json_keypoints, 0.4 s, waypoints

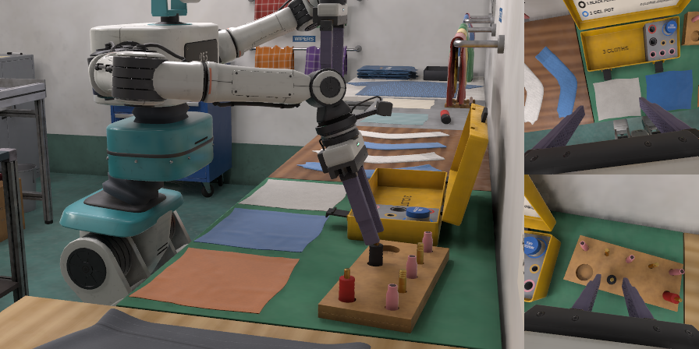R 587 -358 880, 34 1 -94, 1 -100 -1, 50. L 413 155 1092, 0 0 -100, 0 -100 0, 128. Base. Camera 740 -1544 1265, -28 93 -23, 96 28 -1
{"right": {"points": [545.8, -359.7, 992.5, 586.5, -323.5, 880.0, 587.5, -393.5, 879.6]}, "left": {"points": [412.4, 155.3, 1211.7, 412.6, 81.2, 1091.7, 412.4, 229.2, 1091.6]}, "base": [0.0, 0.0, 0.000]}

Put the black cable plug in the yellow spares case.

{"right": {"points": [549.7, -359.4, 969.1, 590.4, -323.6, 856.5, 591.2, -393.5, 856.3]}, "left": {"points": [412.5, 155.2, 1211.7, 412.7, 81.2, 1091.7, 412.5, 229.2, 1091.7]}, "base": [0.1, -0.1, 0.000]}
